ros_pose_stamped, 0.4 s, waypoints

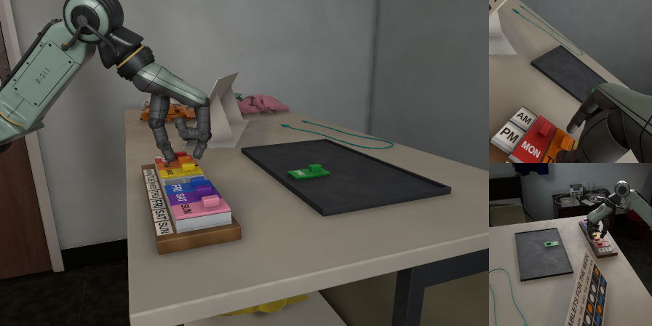R 472 -99 64, -1 1 -100, 99 11 -1, 17, tips 19 31 149, 20 82 150, 8 52 90, -14 48 79. Base. Camera 448 -745 230, 20 94 -29, 98 -22 -3
pose: {position: {x: 0.4721, y: -0.0986, z: 0.0644}, orientation: {x: -0.667, y: -0.745, z: 0.002, w: 0.006}}
gripper: {position: 0.0169}
thumb: {thumb_x: 0.0191, thumb_y: 0.0311, thumb_z: 0.1488}
index: {index_x: 0.0204, index_y: 0.0818, index_z: 0.1498}
middle: {middle_x: 0.0079, middle_y: 0.0524, middle_z: 0.0898}
ring: {ring_x: -0.0135, ring_y: 0.0481, ring_z: 0.0794}
base: {forward: 0.0000, left: 0.0000, turn_left: 0.000}

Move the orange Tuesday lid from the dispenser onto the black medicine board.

pose: {position: {x: 0.4720, y: -0.0991, z: 0.0587}, orientation: {x: -0.668, y: -0.745, z: 0.001, w: 0.005}}
gripper: {position: 0.0161}
thumb: {thumb_x: 0.0192, thumb_y: 0.0330, thumb_z: 0.1488}
index: {index_x: 0.0203, index_y: 0.0807, index_z: 0.1497}
middle: {middle_x: 0.0078, middle_y: 0.0520, middle_z: 0.0896}
ring: {ring_x: -0.0135, ring_y: 0.0481, ring_z: 0.0795}
